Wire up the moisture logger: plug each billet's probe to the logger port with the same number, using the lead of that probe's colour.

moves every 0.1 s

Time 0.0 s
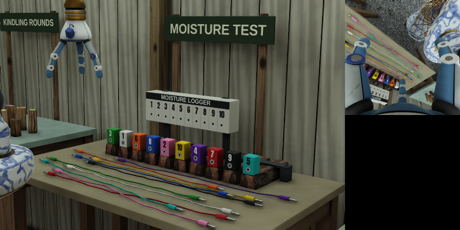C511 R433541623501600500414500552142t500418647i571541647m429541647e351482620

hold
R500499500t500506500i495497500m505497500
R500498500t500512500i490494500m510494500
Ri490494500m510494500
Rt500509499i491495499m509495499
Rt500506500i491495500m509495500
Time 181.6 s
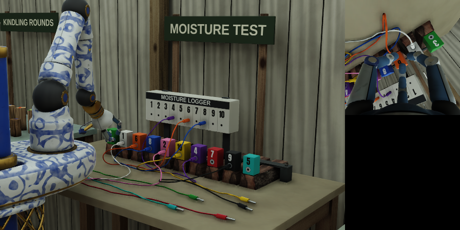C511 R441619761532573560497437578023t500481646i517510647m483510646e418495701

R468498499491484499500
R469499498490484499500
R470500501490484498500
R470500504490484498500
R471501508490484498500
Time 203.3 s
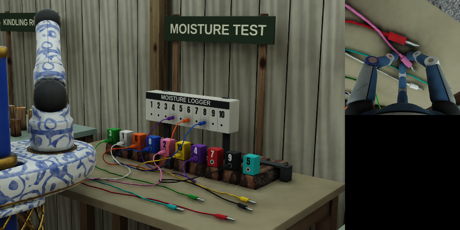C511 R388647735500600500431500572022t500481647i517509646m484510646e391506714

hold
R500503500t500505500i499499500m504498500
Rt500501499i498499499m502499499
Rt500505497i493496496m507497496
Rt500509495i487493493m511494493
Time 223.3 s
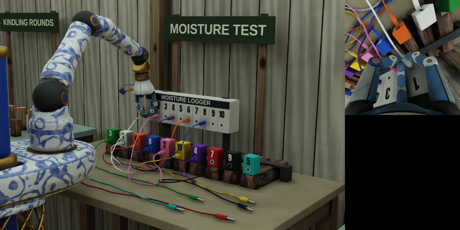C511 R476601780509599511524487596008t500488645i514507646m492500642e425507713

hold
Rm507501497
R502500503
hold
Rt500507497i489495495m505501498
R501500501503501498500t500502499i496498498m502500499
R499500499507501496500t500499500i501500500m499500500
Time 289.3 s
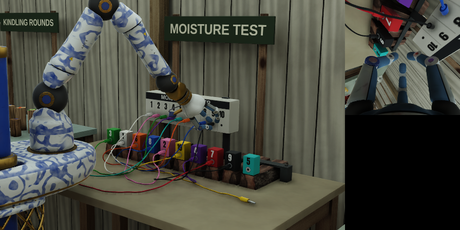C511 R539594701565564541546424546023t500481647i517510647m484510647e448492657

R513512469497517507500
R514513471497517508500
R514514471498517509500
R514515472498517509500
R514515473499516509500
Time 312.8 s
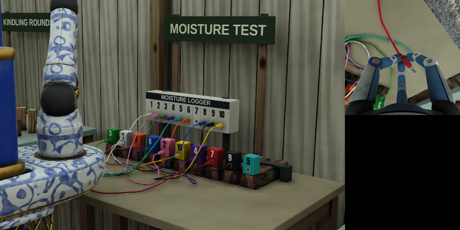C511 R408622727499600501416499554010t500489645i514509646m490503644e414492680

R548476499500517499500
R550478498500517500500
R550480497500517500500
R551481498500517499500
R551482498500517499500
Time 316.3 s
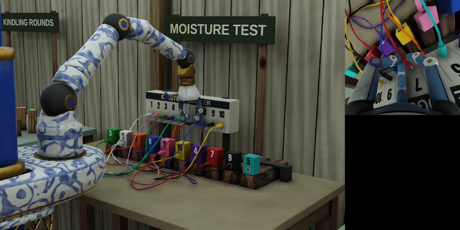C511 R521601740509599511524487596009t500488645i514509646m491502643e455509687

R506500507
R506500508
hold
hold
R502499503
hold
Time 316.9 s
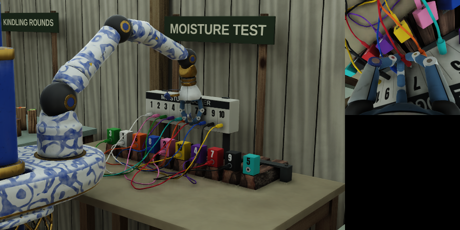C511 R522601742509599511524487596009t500487645i514508646m492500643e456511688

R502499502500500499500t500506497i489494495m505501498
R500499501502500496500t500502499i496498498m502500499
R498499499504501492500t500499500i500501500m499500500
R496500497506501488500t500499500i501501500m499501500
R495501496508502485500t500499500i501501500m498501500
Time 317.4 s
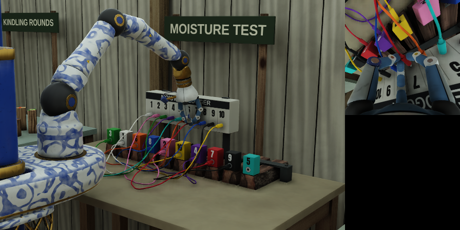C511 R522601742522596518523477595012t500486645i516509647m491500643e451506686

R495501496510502484500
R495501496512501484500t500499500m499501500
R495501496513500485500
R495501495514500486500
R496502495515500488500
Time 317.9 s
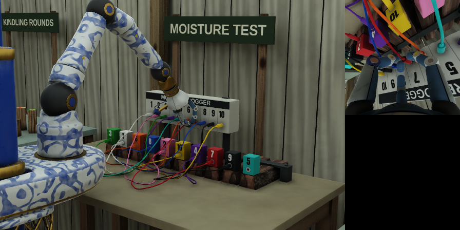C511 R520601740547580537515451586014t500485645i516509647m489501643e443497679

R497503495516500490500i499499500
R498502495518500491500
R498501496519500493500t500499501m497504502
R497501497519500495500t500498501i500501500m496506503
R497501498519500496500t500498501m496506503
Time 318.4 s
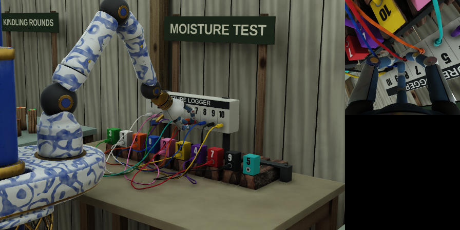C511 R519601738557557559508425566016t500484646i515509647m487505645e456496666

R498501498513500498500t500498500m497505502
hold
Rt500499500
Rm499501501
R500500500501500500500t500502501i498498500m501500501
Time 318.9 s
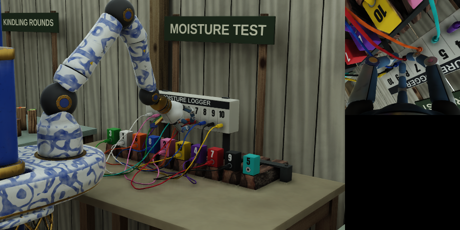C511 R519601738558552563507420559020t500482646i515509647m485509646e460498664

R499501499508500499500t500504500i496497500m503498500
R498502498515501498500t500505500m504498500e523514493
R498502497519502499500t500505500i496497500m505497500
R498502497519502499500t500505500i495497500m504498500
R500501501512501499500t500501499i498499499m501499499
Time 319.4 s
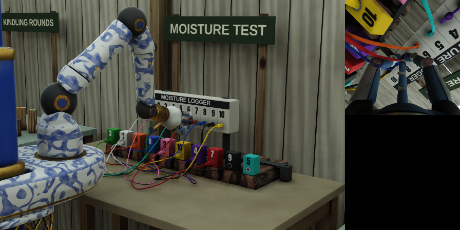C511 R518602737561532572506407536007t500489647i510505647m490506647e470505662

R504500505t500508496i489494494m510494494
R506499507501500500500t500501500i499500500m502499500
R507500508t500505498i493496497m507496497
R509500511t500514493i483491489m515491490
R511500514t500523485i472485477m524487481
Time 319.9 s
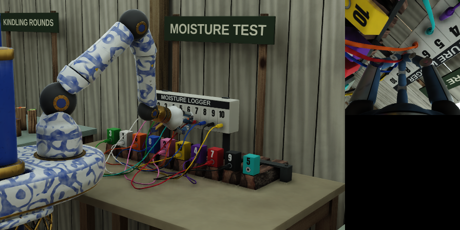C511 R520601739561531573506406534001t500489646i509503646m495501643e472507662

R514501517t500523486i473486479m521489484
R514502516t500521487i474487480m520490485
R511502513
Rt500522486i473487480m520490485
Rt500524485i471486478m522490484
Rt500526483i469486476m523489482
R509503512
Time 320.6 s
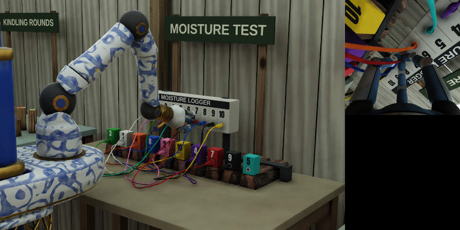C511 R522600741560531574506406534001t500488646i510502645m496500642e472508663

R505503506t500519488i477490484m516493489
R500503500t500504496i493499496m501502500
R499501493497501502500t500494500i505506501m489508504
R498497486494501504500t500491501i507506501m487509505
R499487482490501508500t500491502i509506502m486508505
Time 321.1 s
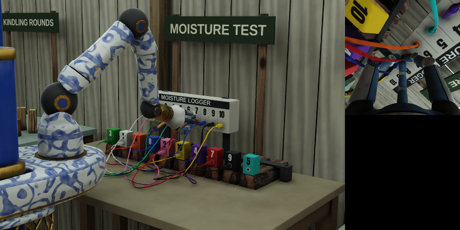C511 R521601739560535572508408538012t500485646i512507645m489506645e470505661

R498479484487500510500t500495501i505503501m493504502
R486477488488496506500t500499500m498501500
R472480493489491501500t500501500m501499500
R459488499489487499500i499500500m501499500
R450495505489486499500
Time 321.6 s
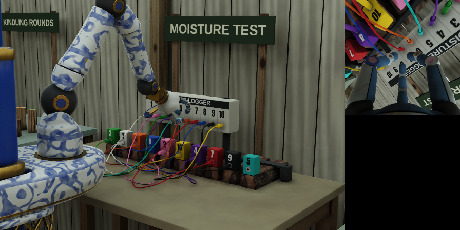C511 R510592733549554569510418557023t500481647i517510647m483510647e452491653

R447501509489485498500
R446505511489485498500
R447507511489485499500
R448508512488485499500
R448509513488485498500
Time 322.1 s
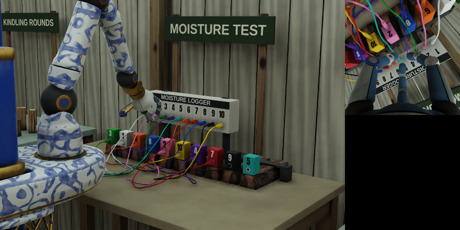C511 R482594739533566567490432572022t500481647i516510647m483510647e440486655

R448510514489485498500
R449511514489485499500
R449512514489485499500
R449513515489485498500
R448513515488485498500
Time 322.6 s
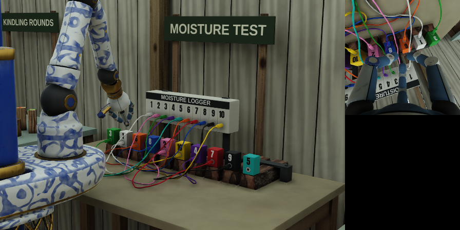C511 R454601746518578559467448579022t500481647i516510647m483510647e430486663

R448513515488485499500
R448513515489485499500
R449514515489485498500
R449514516489485498500
R449515516488485498500
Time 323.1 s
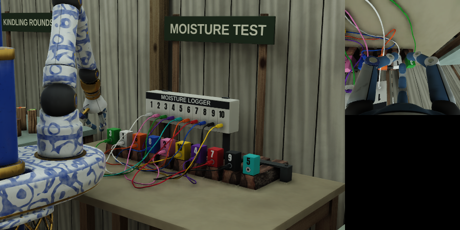C511 R427609754507589545445466576022t500481647i516510647m483510647e415489675

R450516516488486498500
R450516516489486498500
R450516516489485498500e475519524
R450516516489485499500e476522525
R450517516489485499500e478525525
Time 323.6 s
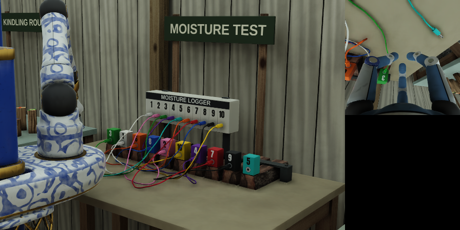C511 R400618762501597526425483564022t500481647i516510647m483510647e401499688

R450518516490486498500e480528526
R451519516490486498500e480532526
R452521516489485499500e480537527
R454522516489486499500e481541526
R463520513492489499500
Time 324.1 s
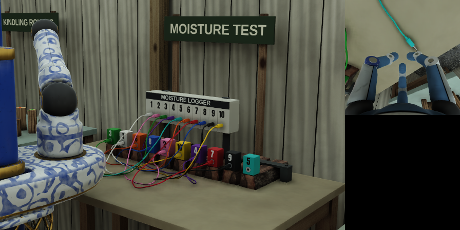C511 R375628770500600505410498544022t500481647i516510647m483510647e390517702

R475516509495492500500
R487509504497495500500
hold
hold
R501499500
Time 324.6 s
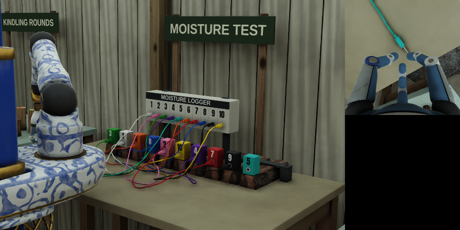C511 R368633772500600499407501537022t500481647i516510647m483510647e387526707

hold
hold
R500499501
hold
hold
hold
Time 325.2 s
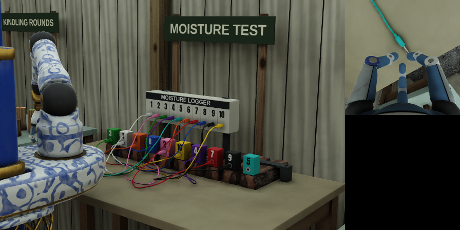C511 R368633772500600500407500537022t500481647i516510647m483510647e388526707

R507504491
R513510483
R513518483
R509525489
R505526494500500500500
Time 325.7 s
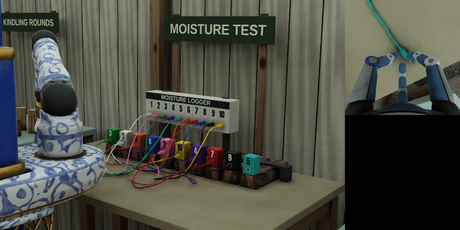C511 R373642766500600500407500537022t500481647i516510647m483510647e389525706

R503522497
R502517498
R501512500
R500506500
hold
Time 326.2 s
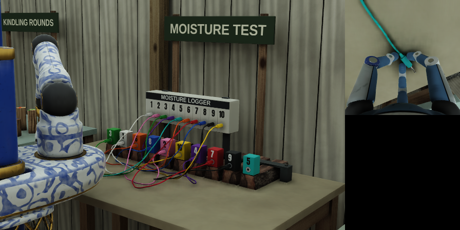C511 R373647765500600500407500537022t500481647i516510646m484509646e389528709

hold
Rt500505500i496498500m504498500
hold
Rt500505500
Rt500505500i501500500m500501500
Rt500504498i495497498m505498498
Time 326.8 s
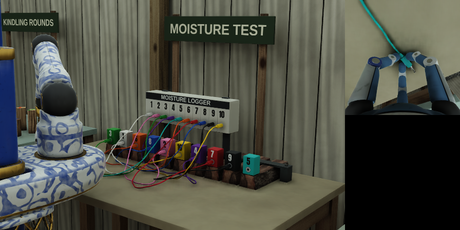C511 R373647765500600500407500537016t500485647i515509647m485508647e389528708

Rt500507496i490494495m510495495
Rt500509495i485491492m515492492
Ri486492493m513494493
Rt500508496m511495494
Rt500508496
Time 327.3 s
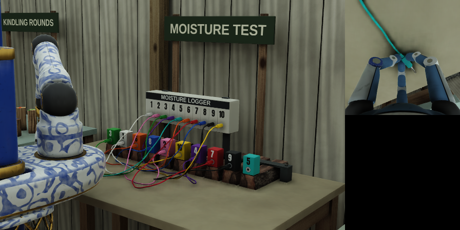C511 R373648765500600500407500537010t500488645i514508646m490503644e389529709

R501501500
R501499501
R502493499500502500500
R503483497500504500500
R510473490501508500500
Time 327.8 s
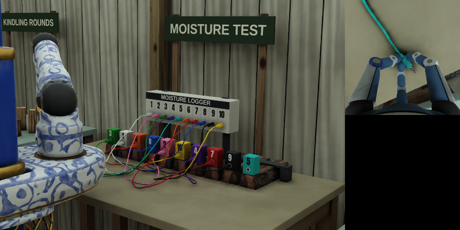C511 R374644765500600500408500540008t500489645i514509646m491501643e390526707

R520467481501512500500
R530467474500514500500
R535472471499514500500e513465476
R539478469499513500500
R540482468499513500500
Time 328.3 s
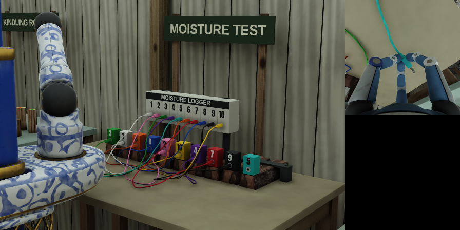C511 R389630752500600501420499559008t500489645i514510646m491501643e396507696

R542484468500513500500
R542487468500513499500
R543489468499513499500
R543490468499513500500
R543491468499512500500
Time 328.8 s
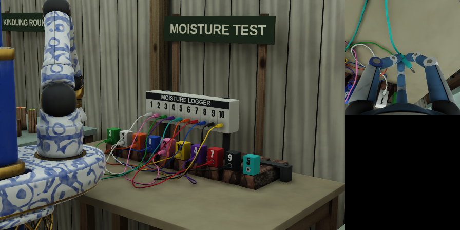C511 R411623735500600502436499577008t500489645i513510646m491501643e407495684

R543492468499512500500
R543494469499512500500
R544495470500511500500
R545495470500511499500e514492485
R545495470499511499500
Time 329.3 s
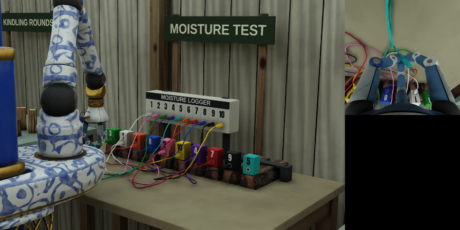C511 R434620719500600502453498588008t500489645i513510646m491501643e417489675

R544496470499511500500
R545497470500510500500i487490492m508500496
R546498471500510499500
R545499472499510499500
R545499473499510499500
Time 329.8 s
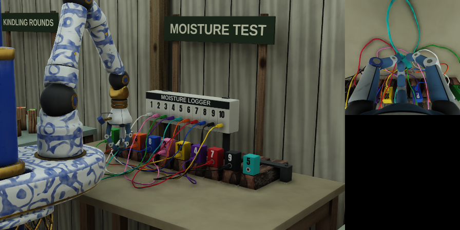C511 R458618703500600502471498596008t500489645i513509646m491501643e427487669

R546499472500510500500
R546500473500509500500
R547500473500509499500
R547501474500509499500e521506502
R547501474500508499500
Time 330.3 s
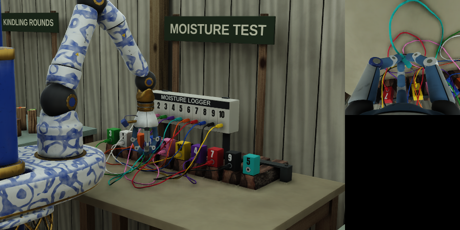C511 R482618689500600502488498599008t500489645i513509646m491501643e439489667

R548502476499508499500
R548503476500508500500
R548504477500508500500
R549504478500507499500
R549504480500507499500i489490493m507501498
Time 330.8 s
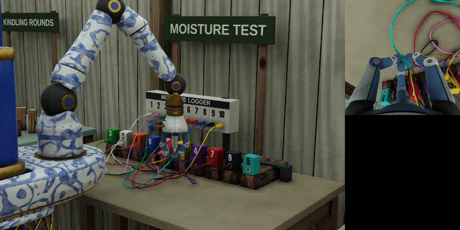C511 R508620676500600502502498600008t500489645i513509646m491501643e454496667

R550505481500507499500i487489492m508501497
R550507482500507499500
R551508485500507499500e531526502
R551509489500506499500i486491492m509499496e531530503
R552511493500506499500
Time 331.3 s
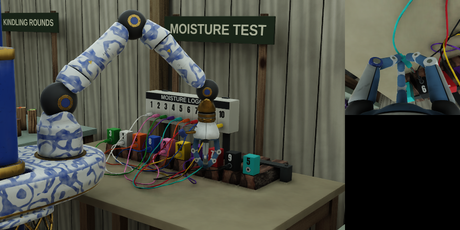C511 R534624667500600502514498599008t500489645i514509646m491501643e471509667

R552513498500506499500
R550516506500506499500
R542516513500505498500
R531514516500503498500
R517508513500502499500
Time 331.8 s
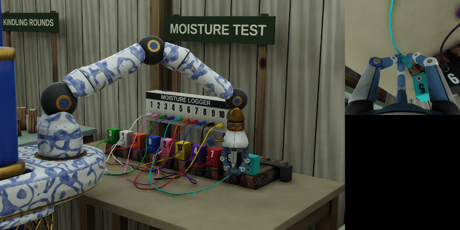C511 R558631670501600502523498597008t500489645i513510646m491501643e485529668

R507504507
hold
R500499501501500499500
hold
R502498503
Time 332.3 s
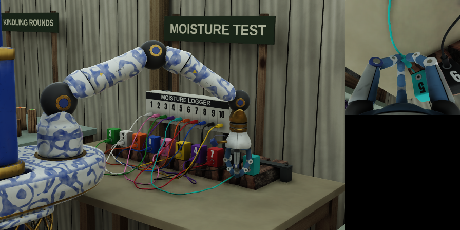C511 R559632672502600502524498597008t500489645i513510646m491501643e486531668

R505498506500498499500
R507498509
R506499509
R506499508
R506499507
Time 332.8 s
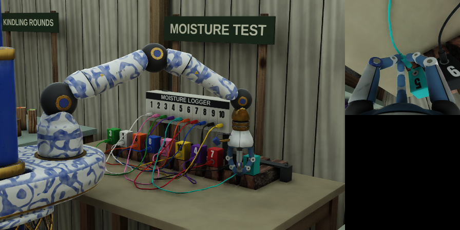C511 R562632676502600502522497598008t500489645i513510646m491501643e487534669

R505500506502500499500
R503501504505500497500
R503500504505500496500
R504500504
R505500506
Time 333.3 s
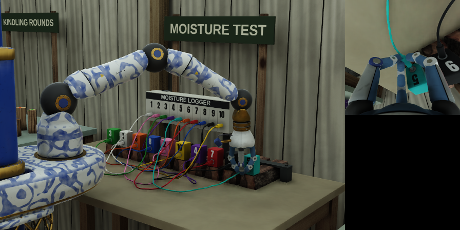C511 R565632678506600507522492597008t500489645i514509646m492500643e488534668

R506500508
R505499507
hold
Rt500509495i486493493m507502497
hold
hold
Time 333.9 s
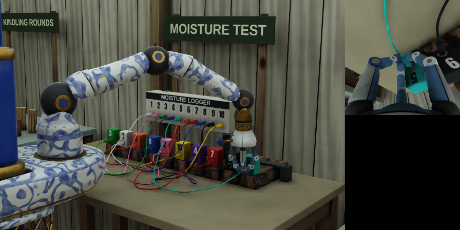C511 R566632680506600507522492597008t500488645i514508646m492499643e488536668

R500499501503500497500t500505498i493496497m504501499
R498499499506501493500t500500501i500499500m501500500
R497500498510502489500t500499500i501500500m499500500
R496500497512503487500t500498500i501501500m499501500
R495501496513503486500i501501499m498501500e494472474
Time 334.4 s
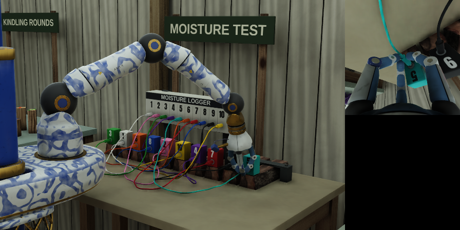C511 R566632680523595521522474594012t500486646i516509647m491500643e486526663

R495502496514502486500e498477462
R495502495515502487500
R495503495516502488500i499500500
R495503496516501489500i499499500
R495503497516500490500t500499500m499502500
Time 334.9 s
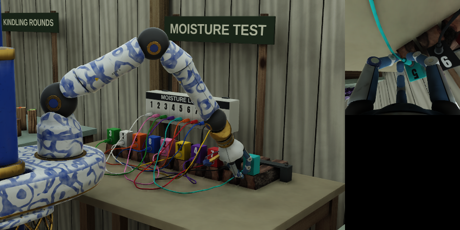C511 R563633678544580542517447583014t500485646i516509646m488501644e487521632

R496502497517500491500
R498499497519501491500
R500497496521502492500
R500498496521502493500m503502499
R500500497515501495500m501501500
